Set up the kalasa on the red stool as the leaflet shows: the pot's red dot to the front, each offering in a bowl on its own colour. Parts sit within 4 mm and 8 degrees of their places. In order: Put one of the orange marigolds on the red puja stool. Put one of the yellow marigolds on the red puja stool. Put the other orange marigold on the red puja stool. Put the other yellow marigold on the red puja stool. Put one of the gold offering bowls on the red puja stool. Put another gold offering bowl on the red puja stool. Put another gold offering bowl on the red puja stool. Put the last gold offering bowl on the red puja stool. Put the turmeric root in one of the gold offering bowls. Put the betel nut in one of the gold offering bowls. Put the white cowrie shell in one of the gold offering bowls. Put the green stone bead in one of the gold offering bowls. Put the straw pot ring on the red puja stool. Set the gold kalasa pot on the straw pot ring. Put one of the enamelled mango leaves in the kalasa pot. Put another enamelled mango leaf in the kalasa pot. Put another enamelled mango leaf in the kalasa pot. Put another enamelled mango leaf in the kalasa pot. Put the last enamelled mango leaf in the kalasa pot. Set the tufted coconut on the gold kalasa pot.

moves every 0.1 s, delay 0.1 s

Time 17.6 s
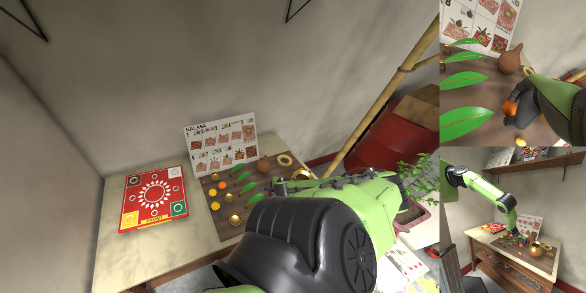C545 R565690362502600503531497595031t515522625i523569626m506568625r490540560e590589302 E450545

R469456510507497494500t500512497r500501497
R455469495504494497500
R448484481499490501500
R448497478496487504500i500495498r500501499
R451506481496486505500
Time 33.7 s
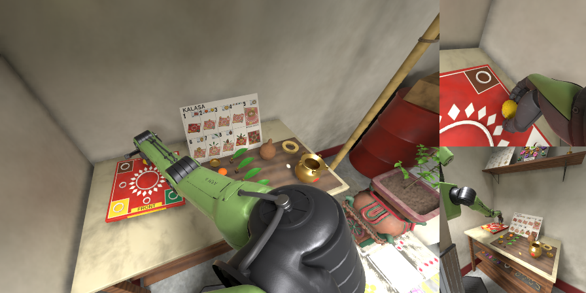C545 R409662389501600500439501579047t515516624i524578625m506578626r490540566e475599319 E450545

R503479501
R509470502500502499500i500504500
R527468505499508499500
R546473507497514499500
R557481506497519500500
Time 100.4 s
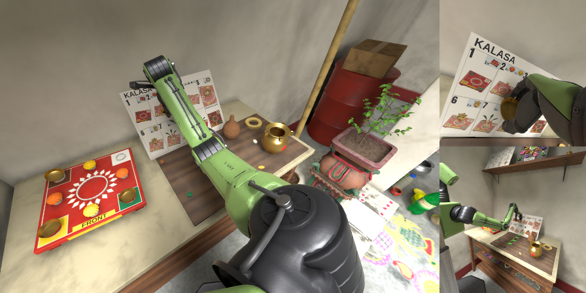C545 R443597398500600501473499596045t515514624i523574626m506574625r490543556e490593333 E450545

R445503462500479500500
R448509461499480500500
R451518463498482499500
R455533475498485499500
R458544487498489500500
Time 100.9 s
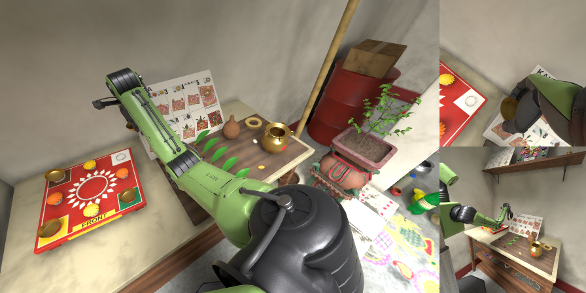C545 R415601378501600500439501579045t515514624i523574626m506574625r490543556e474596321 E450545

R462547491499492501500
R465542490501492502500
R475530491502494502500t500513499i499493499m501494499
R485518494501496502500
R493508497
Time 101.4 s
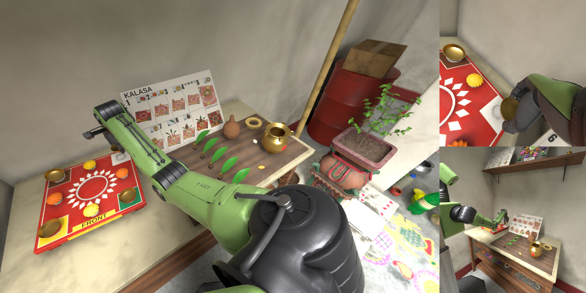C545 R395623372501600500426501567045t515514624i523574626m506574626r490543556e468597313 E450545

R498502499
hold
hold
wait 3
R501500501
hold
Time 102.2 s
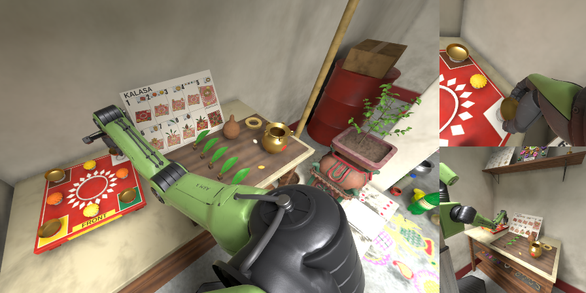C545 R393625371500600500425500566045t514514624i523574626m507574626r490543556e467598312 E450545

R500500501500500500500
hold
hold
R500503500
R500507500
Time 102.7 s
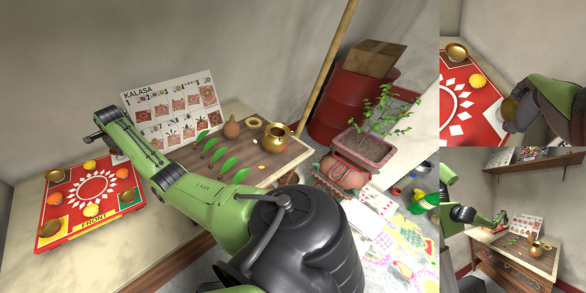C545 R393625372500600500425499566045t514514624i523574626m507574626r490543556e467597313 E450545

R500513500
R500515500t502512499m500493498
R500512500
R500508500
R500504500
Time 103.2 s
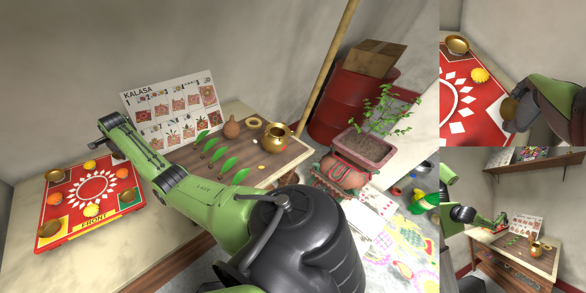C545 R393632372500600500425500566045t515514625i523574626m507574626r490543556e468599312 E450545

R500501500
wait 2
R500500500t500506499i500497499m500498499
Rt500501500i500500501m500499500
Rt500498500i500502500m500502500
Rt500497500i500503500m500503500
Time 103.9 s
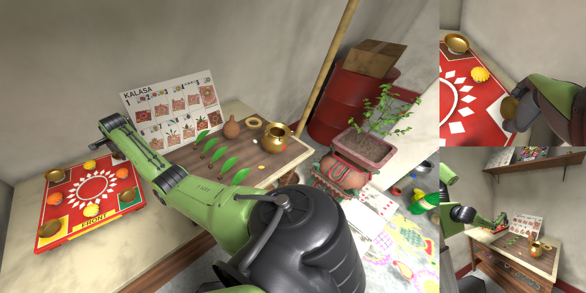C545 R393633372500600500425500566044t515515624i523574626m507573625r490543556e468599312 E450545

Rt500496500i500504499m500504500
Rt500493500i500509500m500509500r500499502
Rt500496500m500508500r500499505
Rt500499500i500505500r500499505
Rr500499506
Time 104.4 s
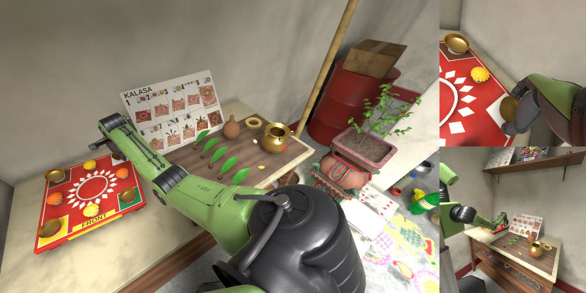C545 R393633372500600500425500566059t515508625i523583626m507582626r490542558e468599312 E450545

Rr500499505
Rr500499504
Rr500499503
hold
hold
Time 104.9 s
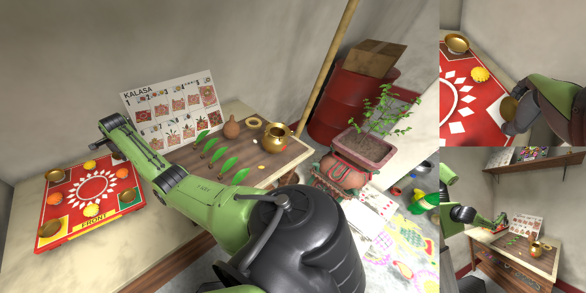C545 R393633372500600500425500566060t515509625i523584626m507584625r490540566e468599312 E450545

R500493500
R500485500
R500481500
R500482500
R500489500
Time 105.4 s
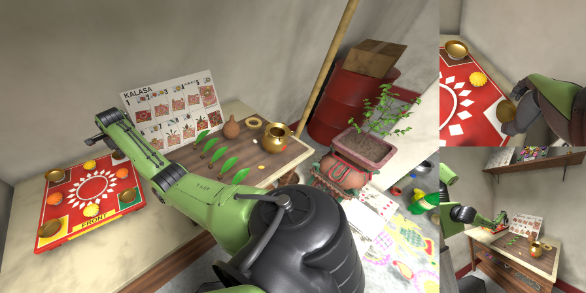C545 R393627372500600500425499566060t515509625i523584626m507584625r490540566e467598313 E450545

R500496500
hold
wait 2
Rt500498500i499503500m499495498
Rt500491501i497510501m498481489
Rt500484500i494513500m499463468
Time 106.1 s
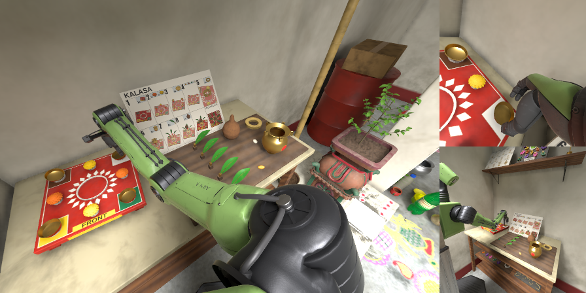C545 R393625372500600500425500566060t515509625i523585626m507583625r490540566e467597313 E450545

Rt500482498i494517498m500467460
Rt501487498i495512498m502481463
Rt500493498
hold
Rm500500497
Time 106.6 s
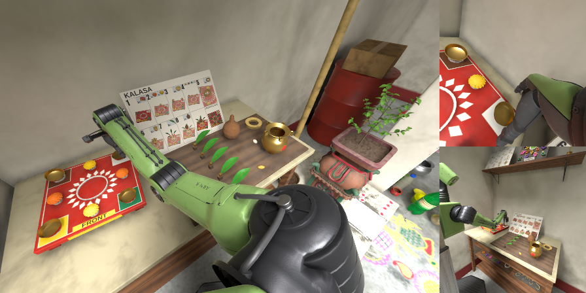C545 R393625372500600500425500566071t515488623i516605624m506544578r490540566e467597313 E450545

hold
hold
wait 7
R506494500500500499500t500511502i499495501
R514488501500500497500t500516501i499488501
R527479502500500495500t500516498i499488501
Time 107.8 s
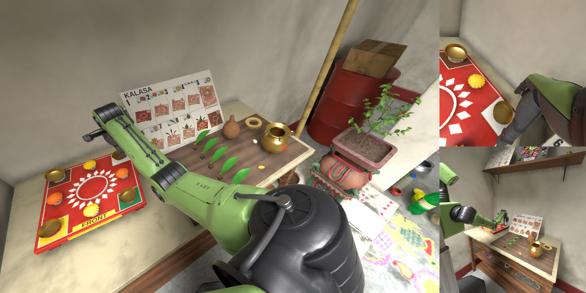C545 R395623372501600500425500566064t515493624i515600626m506544575r490540566e467597313 E450545

R539472503501501493500t500512493i500492499
R550474507501503492500t501512485i500492490
R557481513502506492500t501510485i501490485
R560492521503510494500t501511489i501490483
R560499527504514496500t501510495i501491490
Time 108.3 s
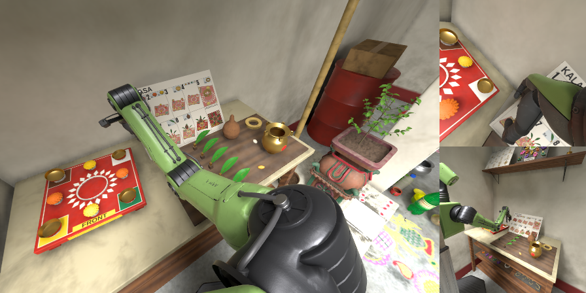C545 R420611377513599503430507571032t516515609i515581614m506544575r490540566e476601318 E450545

R561503529504517497500i502490496
R561502528505519498500i501489500
R562499525506519499500t500501500i501495500
R563497522507519499500i500496500
R564494519508519498500
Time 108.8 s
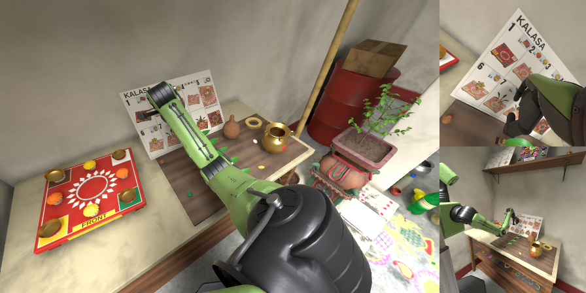C545 R453611391518598508458500591017t517524606i517568608m506544575r490540566e498606327 E450545

R564493516508519498500t500503500
R565495511510519498500t500501500
R565500505511517497500t500502499i500497499m500500498r500500499
R564508497513513494500t501502500i500499500m499500500r500501500
R562515490514508492500i500498499m500500499
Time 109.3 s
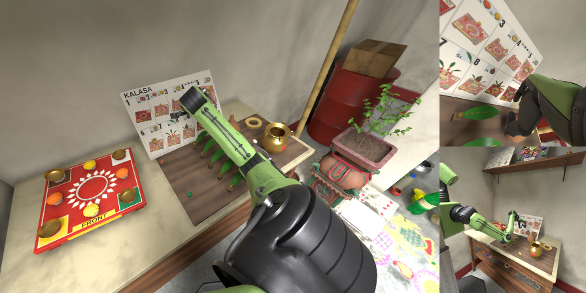C545 R489610398526595519491483598014t517526606i517565607m506544574r490540566e528607331 E450545

R555519485512503490500i500501500m500500501
R547520484508500489500
R531516487504499491500r500499500
R516510492502499494500
R506505496500499497500
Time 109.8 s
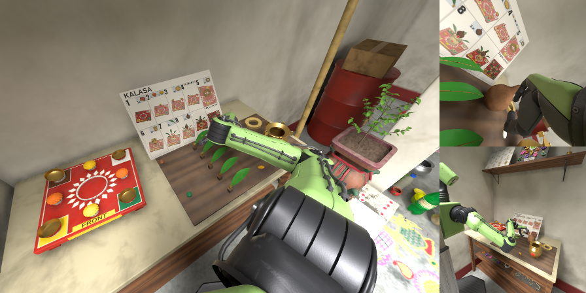C545 R513619391542584534490467594012t518527606i518566607m506544574r490540566e564597325 E450545

hold
hold
hold
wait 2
R500500499
hold
